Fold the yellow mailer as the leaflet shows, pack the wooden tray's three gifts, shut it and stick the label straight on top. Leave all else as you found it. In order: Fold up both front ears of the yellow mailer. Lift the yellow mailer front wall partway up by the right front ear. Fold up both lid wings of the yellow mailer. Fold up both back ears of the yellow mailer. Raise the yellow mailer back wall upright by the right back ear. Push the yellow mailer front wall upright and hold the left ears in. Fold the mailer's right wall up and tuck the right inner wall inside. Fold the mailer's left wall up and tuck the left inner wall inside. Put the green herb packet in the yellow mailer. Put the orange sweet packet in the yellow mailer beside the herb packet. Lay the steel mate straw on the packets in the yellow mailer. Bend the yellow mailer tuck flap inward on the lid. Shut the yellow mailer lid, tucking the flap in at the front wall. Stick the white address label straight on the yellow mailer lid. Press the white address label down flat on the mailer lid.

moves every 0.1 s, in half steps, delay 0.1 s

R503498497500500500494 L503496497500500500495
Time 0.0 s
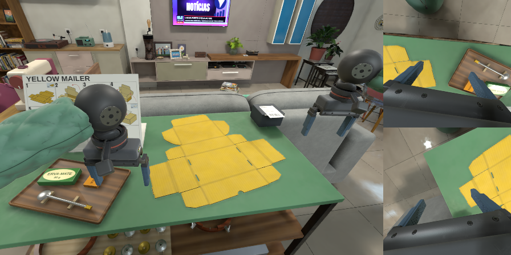C534 R609585367500600500400500500110e712548295 L458596324500600500400500500110e375565232

R482514494500494500500 L528506503500494500500
R449538488500486503489 L570520512502486499491
R425556482500478503500e462518545 L599530519500480497500e538436567
R419560481499476506495e457518546 L608532520500478497494e545432572
R421556480499476506500e456520547 L606530518502476496500e550436576
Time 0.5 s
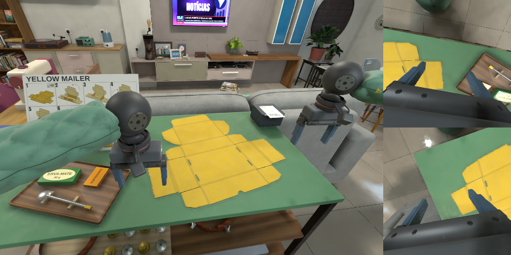C534 R598594365499600500401499488094e708550300 L473601327501600500401501489094e379557240

R420556478501478504494e453524550 L608532517502476496495e554440580
R418558480500476503500e449526551 L609532518502476496500e554460590
R419560481498476504500e447528549 L608534517502478496500e554480596
R438568484498482504500e458534543 L588546515502482496500e546492584
R461576488500490503500e476540533 L560564510502488496500e535500564
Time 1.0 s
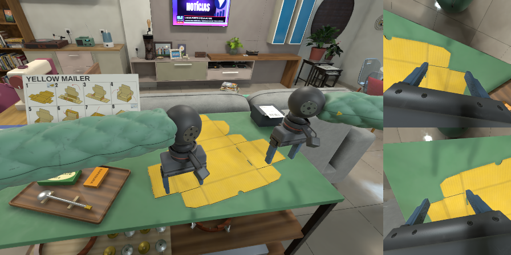C534 R577610360496600498405495468088e696555311 L500611333503600501405504469089e392545260

R484574493e488540523 L534570503500492497500e520510546
R496556495501498502500 L514558498e508518532
R503532497 L503532497502500499500e503516519
R503512497 L500512497
hold
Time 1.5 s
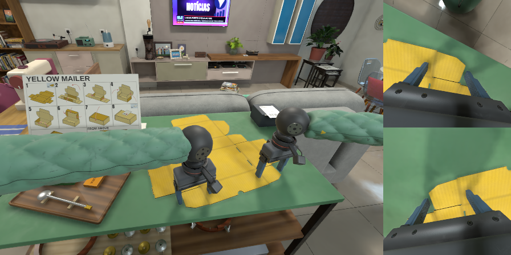C534 R573624359496600499407495465088e694561315 L506624334504600502407505465088e397546269

hold
R491504495 L513504503
R481500490 L522500508
R482500491 L521500506500500497497
R491498495 L513496503
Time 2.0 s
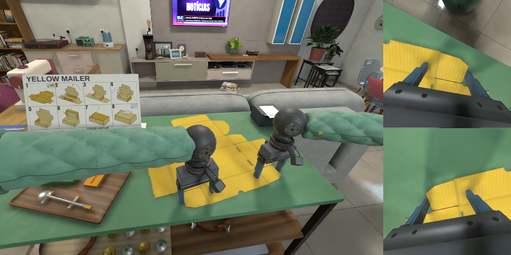C534 R571624359497600499406497465090e692561316 L507624335503600501406503465091e399545271

R492488494498500504497 L508486501
R491474492 L511472501
R484454490 L518454503e510484502
R483450488 L521450503
R502488496 L500488497
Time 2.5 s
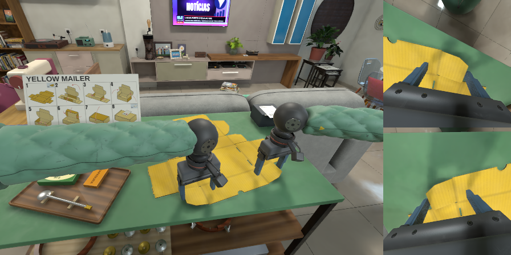C534 R571618359498600499406497465088e691559316 L508618335503600501407503465088e399543271

R524538506e521534501 L478536489
R518546506e514534504 L481550493502500499500
R493518495e495514509 L500528500500500503500
R480484488e485498510 L510510499
R478462487501500502484e478486508
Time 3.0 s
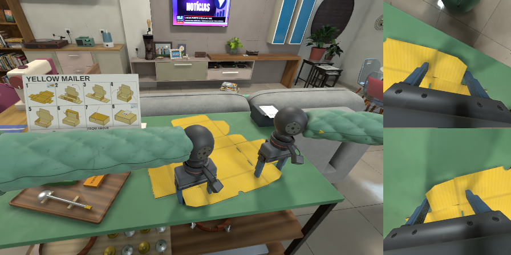C534 R571623359496600498406495465087e693561316 L506624334503600501406503465086e398545270

R471444487
R463436484498500504463
R441450476493498516500
R438468476490500529483
R445496478488500536500e504548515
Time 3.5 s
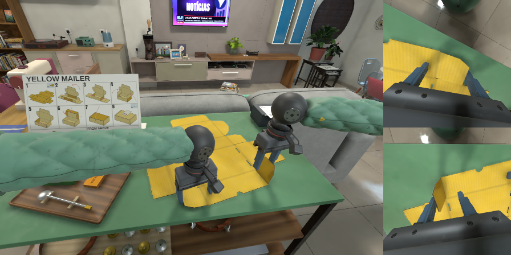C534 R561610355490599496407489465041e687556317 L506624334503600501407503464087e398545271

R458524481487500537500e516564513
R469542484487500537500
R478544489487500534500 L504502499
R486534493492500522500 L507498499502500499500
R493522495 L510492502502500496500
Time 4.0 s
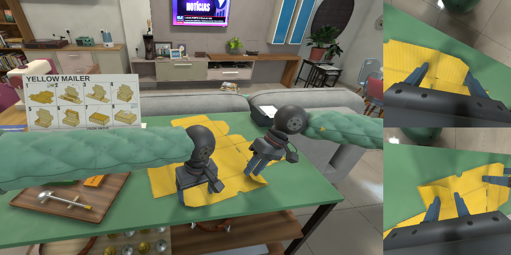C534 R552618351461591485415458468033e693571319 L507624334503600501407503465087e398544271

R496506495500500503500 L515476503
L522458505503500497484
L533440509502500499500e528470518
L543434514502500496472e532466520
L554444518506500485500e523484518
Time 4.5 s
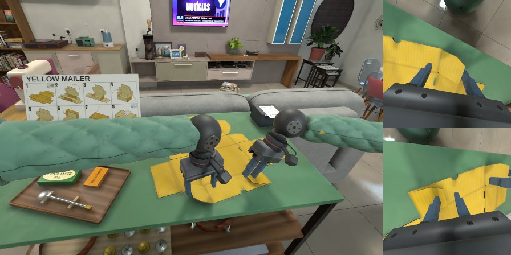C534 R552619351459590485416457468034e694574319 L511615336504600502407505464061e401541272

L563466523511502473483e506510516
L556498521513500466500
L547524516515500464500
L533542509512500464500
L524544506513500466500
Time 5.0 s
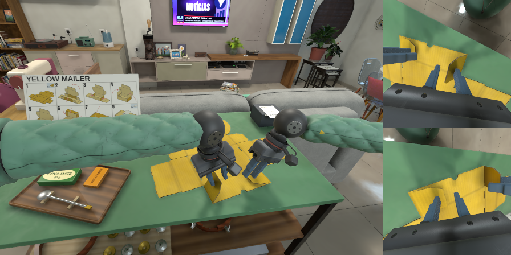C534 R552619351459590485416456468034e693574319 L525614341529595511411531466034e400544274

L515532503508500478500
R500500497500500497500 L508514501
R507478499504500489500 L503482497496500511500e524474516
R513454503508500478511 L495452494492500525510e538446518
R522438505511500473500 L485436489490500529500e539440512
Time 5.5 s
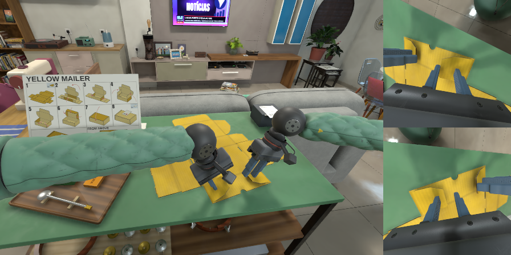C534 R552617352464592486414461468034e692572319 L527617342536592513414538467034e397551273

R535442507513500471500 L469442484490500529500
R555452516511500475489e496450485 L447452477492500525500
R570460522507500481480e515468480 L436460480494500521511
R558480504505500488500e522486482 L470474520501500520500
R535498479505500496491 L515488565508498519521
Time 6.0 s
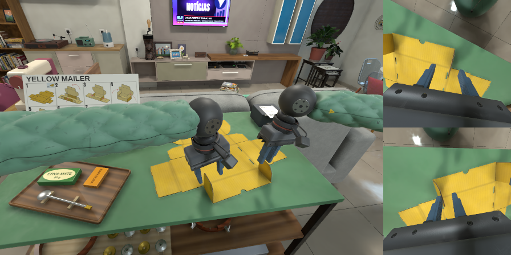C534 R564605355484599495408483465024e691557315 L515605338515599507408517465055e400540269

R524506467504500499500 L543494592514498520500e586452575
R520506465503500500492 L545494595514498520522e589456572
R516502463504500499500 L540492592517498520500e589462569
R515504462506500501495 L537500589517500520511e589472569
R513512466 L533526577516500516500e579488567
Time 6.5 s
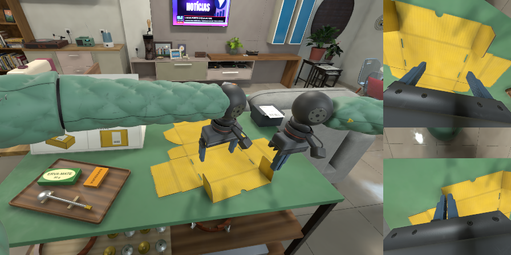C534 R569606347485599498408486465000e697556311 L524603362497598518406504465107e418529283

R512524477 L526558556510498509500e560510559
R505532488500500500500 L514584533507498505500e538528555
R501536494 L505590512e519536544
R499536496 L499570498e510530531
R499536496 L499542496
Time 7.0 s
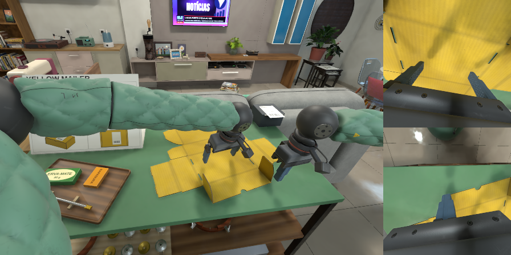C534 R571614343485599499408486464000e701558309 L529621373491597524407500464108e430530295

R502520496 L500514497
R500506497
L500510497
hold
hold
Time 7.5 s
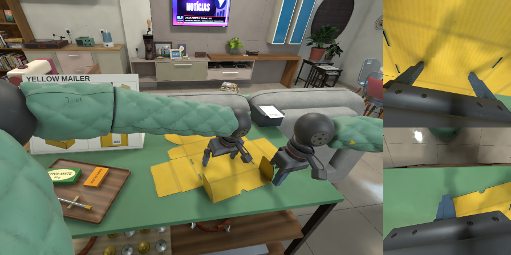C534 R571618343485599499408486465000e701561310 L529623372490596525407500464108e431531297

hold
hold
R500494497
hold
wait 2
R509498505502498499500
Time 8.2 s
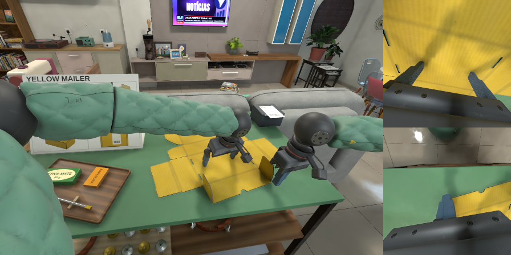C534 R571618343485599499408486465000e701561310 L529623372490596525407500464108e430531297

R515500511 L500512497
R510502515 L497522497498498504500
R500500516 L497532497495496507500
R493484519 L496534495
R489464525497500500500e478488511 L495534497495498507500
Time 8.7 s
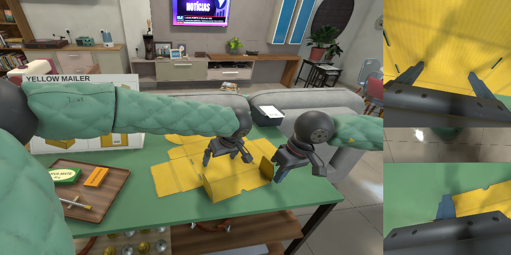C534 R573618346485599500408486464000e702562310 L529623372490596525407499463108e431531297

R486450533496500498500e470482514
R482448544496500498500e463482518
R475456557493500498500e452488527
R473472567493500498500e446494532
R471488571495500497500
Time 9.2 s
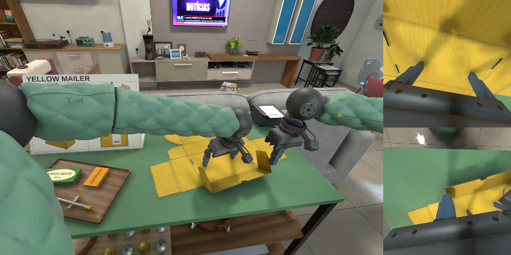C534 R569606356487599494408486464000e694557313 L529623372490596525407500463108e431532297

R472502570496500498500
R478514558496500498500
R483520545
R491516526499500498500
R496510508
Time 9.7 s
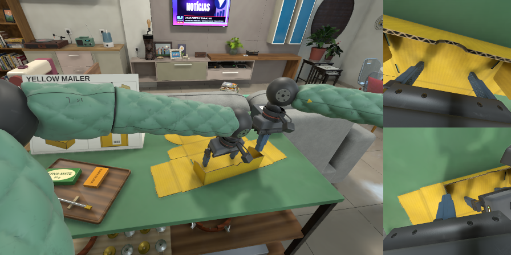C534 R563607371488599491408486464000e683559321 L529623372490596525407500463108e431532297

R509498477503500500500e512496493
R520482455506500501500
R521464485
R511452538503500500520 L496528498
R490468576502500499500e453494521 L493506498
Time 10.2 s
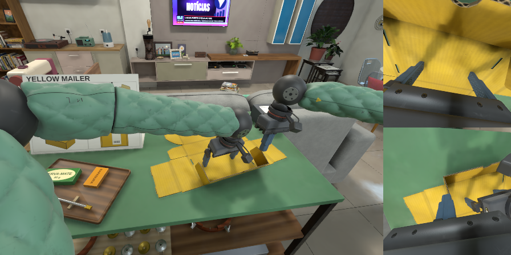C534 R566602369488599493408486464000e685557318 L529623372490596525407500463108e431532297

R472496591502500496540e432500534 L487480503495498507496
R464512595503500495500e421510540 L465470524493500504500
R466510593506500495528e417512541 L445468543492500499490
R468510589508500494500e414514538 L430482553491500495500
R466512593506500495519e407518538 L425488563492500494495
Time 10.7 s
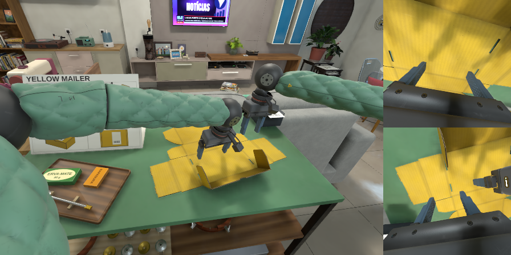C534 R559602394491599495407490464060e670556325 L521619379490598520407498463098e428532296

R464518595506500495500 L421496568491500492500
R469524594506500495500 L426500567491500492495
R471528587 L426498567491500492500e491540518
R471530584 L426494567491500492495e498536520
R472532578 L424494566491500492500e502538524
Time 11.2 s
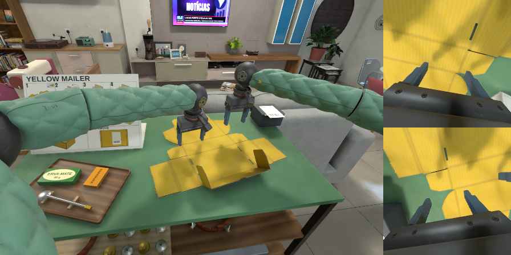C534 R550608418495600498407495464079e648560333 L500619397498599510407502463083e420541295

R472534576 L426496564492502494495
R470536577 L424496566492502494500
R472536573 L430496563492500494500
R483522545 L455498540
R497508515 L486496512499500498500
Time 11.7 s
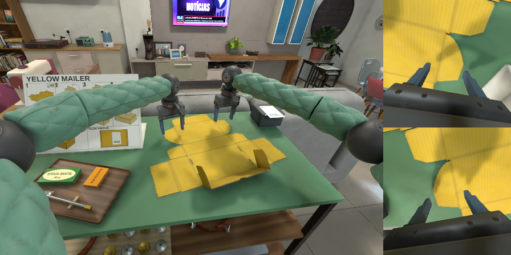C534 R542617438495600497407495464079e624569337 L481618414505600502407505464078e420550299

hold
L506492495
hold
R499502498
R499504498
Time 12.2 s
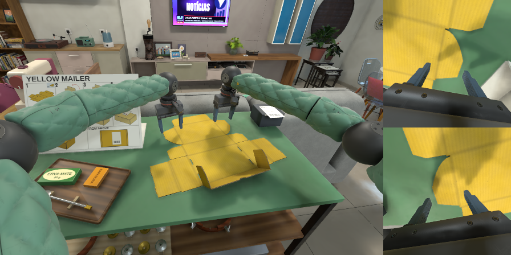C534 R542618439495600498407495464079e621570338 L480618415505600502407505464078e420551300

R500502497
R503500497
hold
hold
hold
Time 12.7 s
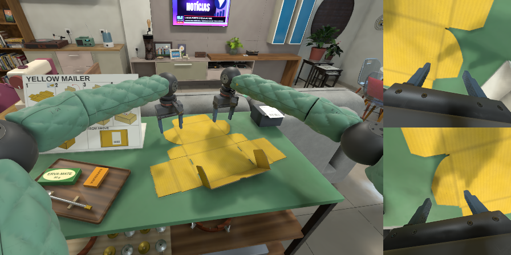C534 R541618439495600498407495464079e621571338 L480618415505600502407505464078e420551300

R500510497 L500508500e515510518
R500520497 L500520500
R500526497 L500526500
R499524496 L502526499
R491514492 L511516501
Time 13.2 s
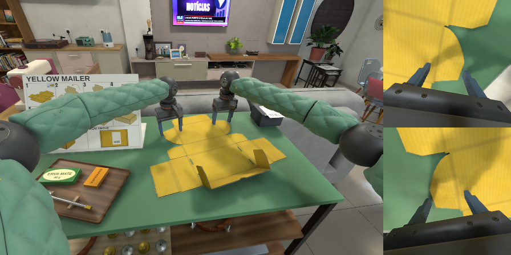C534 R541623439495600498407495464079e621573338 L480623415505600502407505464078e420552301

R484502490 L519502505
R487502490 L519500505
R491500492 L513498503
R491490492 L511488501
R488478492498500504497 L511476501
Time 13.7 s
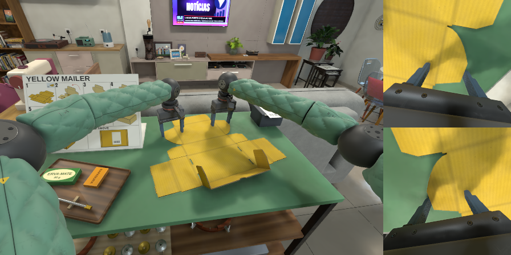C534 R540624439497600499407497464080e620573338 L481624416503600501407504463080e421552302

R485460489 L517458502e520494515
R483454486 L518452500
R502488493 L502486493
R521530503 L483528488500500497500
R514538504 L486542493500500500500
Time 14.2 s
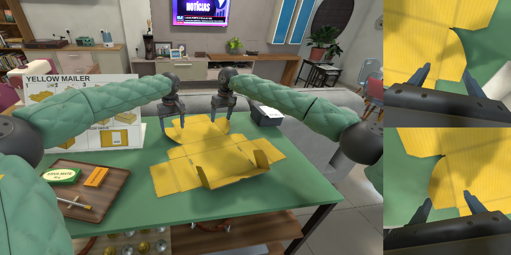C534 R540619438496600499407496464077e619570338 L481619415504600502407504464078e422550302

R492518496 L503528500498500504500
R481486487 L510510499
R480468485501500502488
R472450485
R463444484498498504470
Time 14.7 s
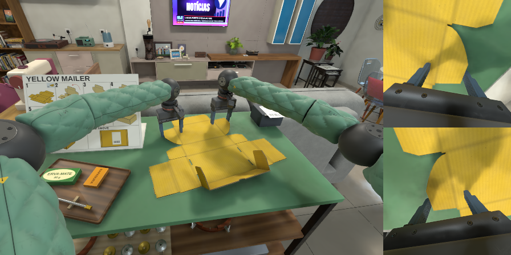C534 R538620438496600499407495464078e620572338 L480624416503600501407503464078e421552302

R447452477493498516500
R439474473489498527485
R448492475487500534500e481534505
R452512477487500537500e489546509 Le514506514
R465530483485500538500
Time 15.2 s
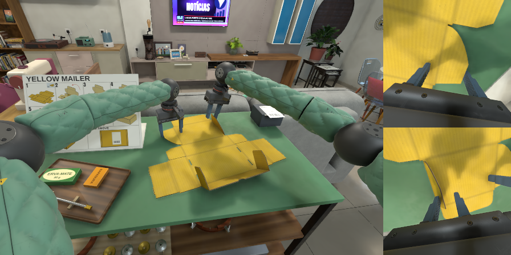C534 R525612433477597491410476465034e616571338 L480624416503600501407503464079e421553302

R478540487487500534500 L504502499
R488536492492500522500 L507498499502500499500
R495520494496500508500 L510492499502500496500
R496504493 L514480501
L522464505502500499486
